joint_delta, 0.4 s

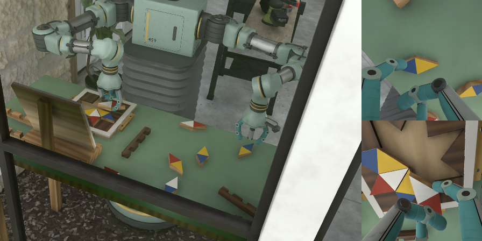R joints 80 32 -82 123 -137 120 95, 380 -110 54, 0 -2 -100, -70 72 -1, 42, tips 0 28 102, 26 14 147, -26 14 147. L joints 92 77 -94 106 -124 107 -4, 398 455 67, 0 0 -100, 100 1 0, 54, tips 0 -29 102, 33 -19 146, -33 -19 146. Torso joints 306. Base. Camera 1637 435 989, -80 -16 -58, -27 95 12

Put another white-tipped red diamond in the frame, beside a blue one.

R499502500500500499498485i485499495m515499495 L501499501503500502502499t500501500i500500500m500500500 B500500500
